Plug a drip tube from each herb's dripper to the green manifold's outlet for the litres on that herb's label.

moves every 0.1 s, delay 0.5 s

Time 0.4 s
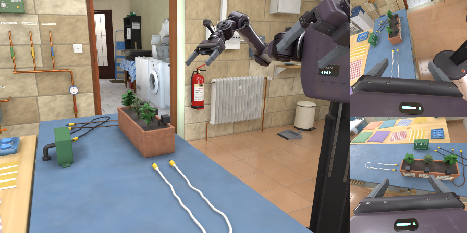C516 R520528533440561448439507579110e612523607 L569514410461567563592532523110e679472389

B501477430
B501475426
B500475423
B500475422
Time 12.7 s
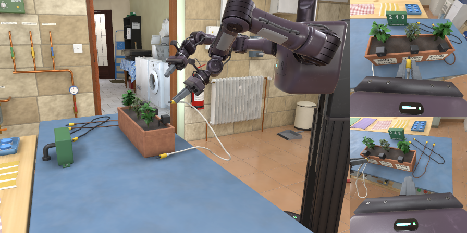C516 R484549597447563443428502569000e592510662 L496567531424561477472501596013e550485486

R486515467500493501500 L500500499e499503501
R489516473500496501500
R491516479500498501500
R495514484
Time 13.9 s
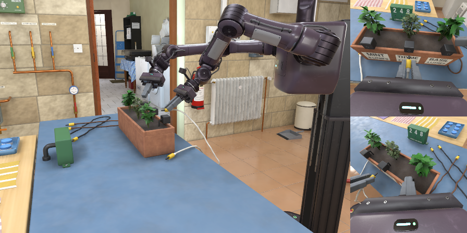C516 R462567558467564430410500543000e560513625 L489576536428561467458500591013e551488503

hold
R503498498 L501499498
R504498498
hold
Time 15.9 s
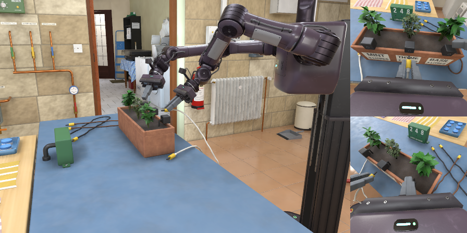C516 R462569558468564431409500542000e560514625 L489576536428561467458500591013e551488503

R502510499 L493499495
R503513500 L493500495
R503514500 L492501496
L492500496
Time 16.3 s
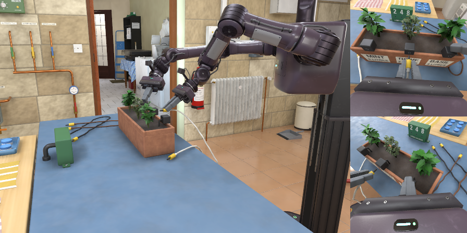C516 R462571558467564431409499542000e560515624 L487576535428561467458500591013e551488502

L491499494
L490499494
L490499494
L489499493
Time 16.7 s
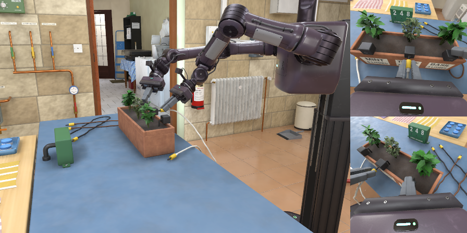C516 R462571558466563430409499542000e560516624 L484576534428561467458500591013e551489501

hold
hold
R502514500
hold
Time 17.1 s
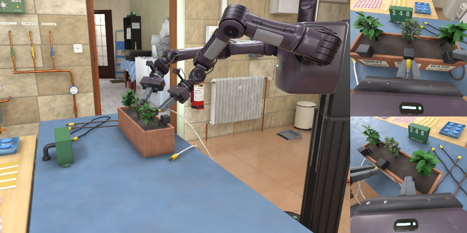C516 R462571558466562430409499542000e560516624 L482576533428561467459500591013e550489500

L498499497
L502499499
L503499500
hold
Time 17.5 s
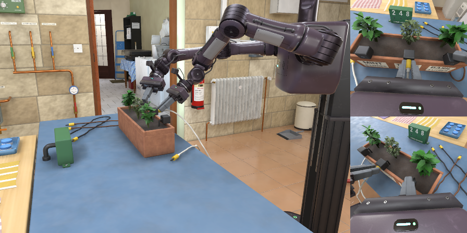C516 R462571558466562429409499542000e560516624 L481576532428562467459500591013e550489499

hold
hold
hold
hold
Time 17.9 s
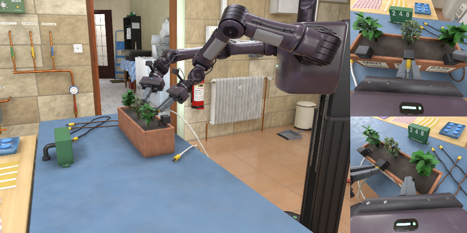C516 R461571558466562429409499542000e560516623 L481576532428561467459500591013e550489500

hold
hold
hold
hold
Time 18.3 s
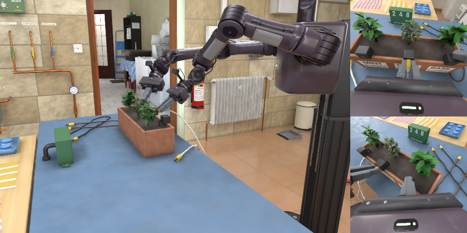C516 R461571558466562429409499542000e560516624 L481576532427560467459500591013e550489500

hold
hold
hold
hold
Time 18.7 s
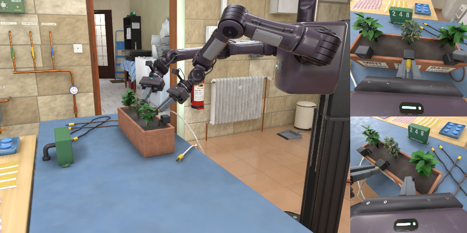C516 R461571558466562429409499542000e560516624 L481576532427560467459500591013e550489500

hold
hold
hold
hold
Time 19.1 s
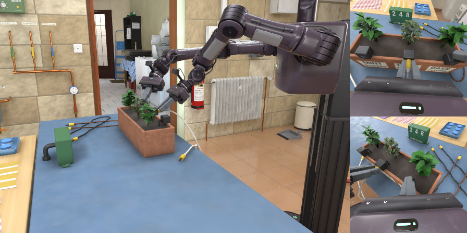C516 R461571558466562429409499542000e560516624 L481576532427560467459500591013e550489500

hold
hold
hold
hold
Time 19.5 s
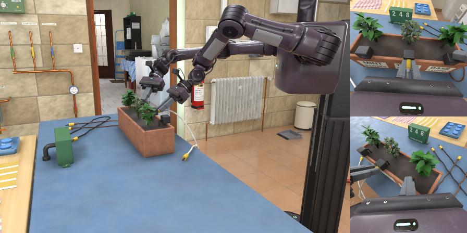C516 R461571558466562429409499542000e560516624 L481576532427560467459500591013e550489500

hold
hold
hold
hold
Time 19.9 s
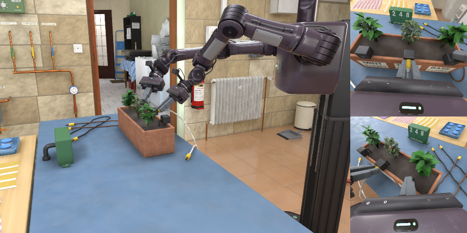C516 R461571558466562429409499542000e560516624 L481576532427560467459500591013e550489500

hold
hold
hold
hold
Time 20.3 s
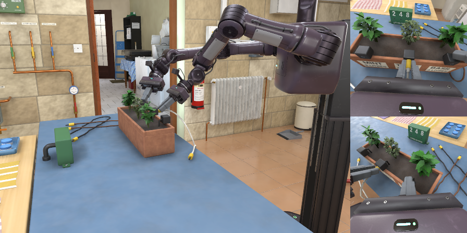C516 R461571558466562429409499542000e560516624 L481576532427560467459500591013e550489500

hold
hold
hold
hold
